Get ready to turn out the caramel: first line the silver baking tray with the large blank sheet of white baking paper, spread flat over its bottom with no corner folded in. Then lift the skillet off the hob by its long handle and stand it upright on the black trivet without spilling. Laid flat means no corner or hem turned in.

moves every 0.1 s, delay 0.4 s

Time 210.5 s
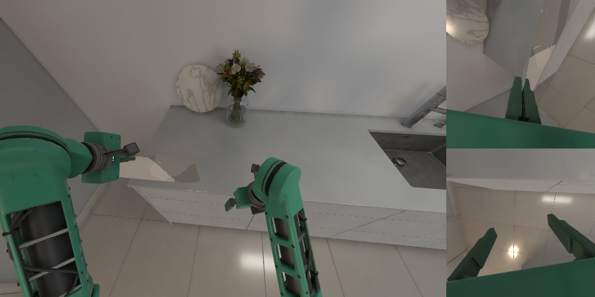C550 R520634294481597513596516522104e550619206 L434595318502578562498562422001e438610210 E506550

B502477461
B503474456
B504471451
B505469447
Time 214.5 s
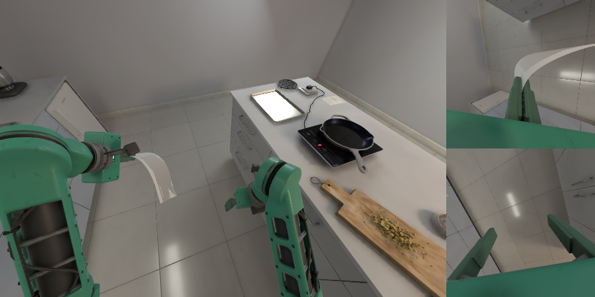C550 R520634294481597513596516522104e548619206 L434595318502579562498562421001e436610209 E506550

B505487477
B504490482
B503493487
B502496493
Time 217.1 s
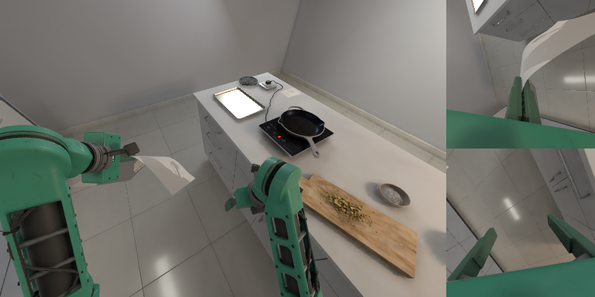C550 R520634294481597512596516522104e550618206 L434595318502579562498562421001e438610211 E506550

B538516480
B543518477
B548520474
B553521472
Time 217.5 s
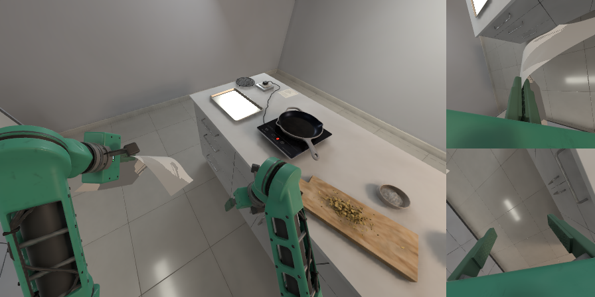C550 R520634294481597513596516522104e550619206 L434595318502579562498562421001e438610211 E506550

B556523470
B560524468
B564526466
B566526465
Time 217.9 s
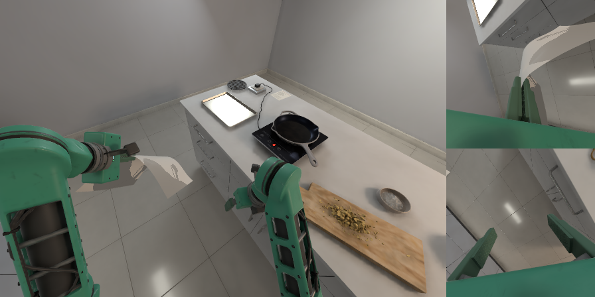C550 R520634294481597513596516522104e550619206 L434595318502579562498562421001e438610211 E506550

B567527464
B568527463
B568527463
B568527464
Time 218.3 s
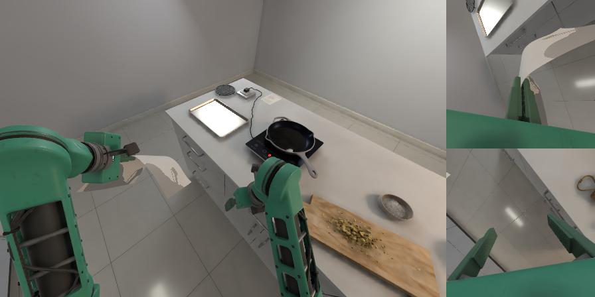C550 R520634294481597513596516522104e550619206 L434595318502579562498562421001e438610211 E506550

B568527464
B565526465
B563525466
B560524468
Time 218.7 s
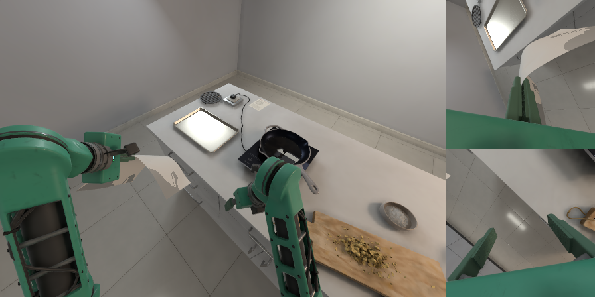C550 R520634294481597513596516522104e550619206 L434595318502579562498562421001e438610211 E506550

B557523470
B553522471
B548520474
B544518477
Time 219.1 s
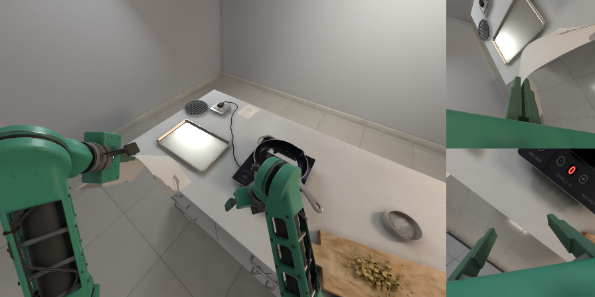C550 R520634294481597513596516522104e550619206 L434595318502579562498562421001e438610211 E506550

B539516479
B533514482
B527511485
B520509489
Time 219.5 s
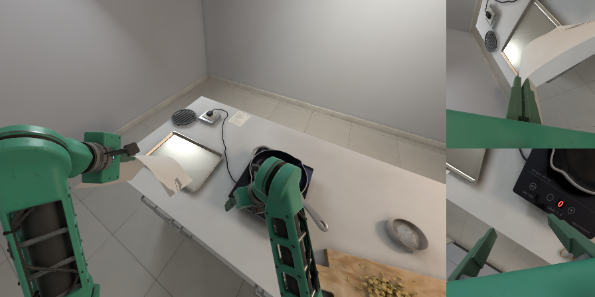C550 R520634294481597513596516522104e550619205 L434595318502579562498562421001e438610210 E506550

B514506493
B507503496
hold
hold
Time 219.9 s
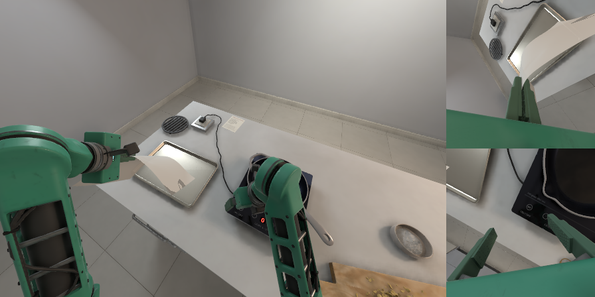C550 R520634294481597513596516522104e550619206 L434595318502579562498562421001e438610211 E506550

hold
hold
hold
hold
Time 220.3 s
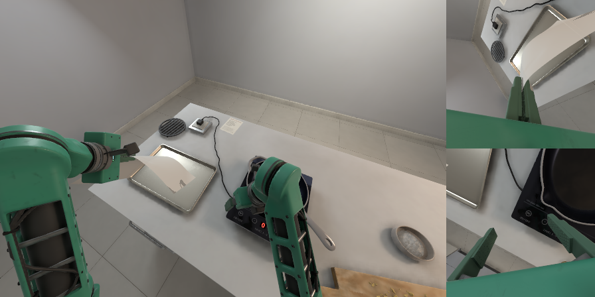C550 R520634294481597513596516522104e550619206 L434595318502579562498562421001e438610210 E506550

hold
hold
hold
hold
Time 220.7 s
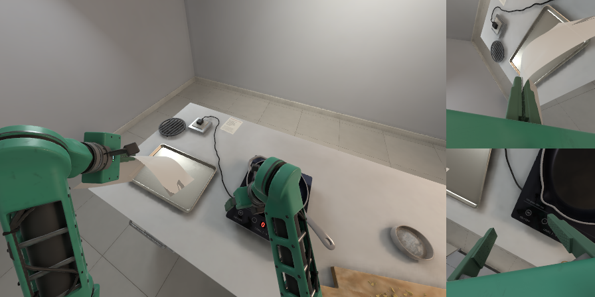C550 R520634294481597513596516522104e550619206 L434595318502579562498562421001e438610211 E506550

hold
hold
hold
hold
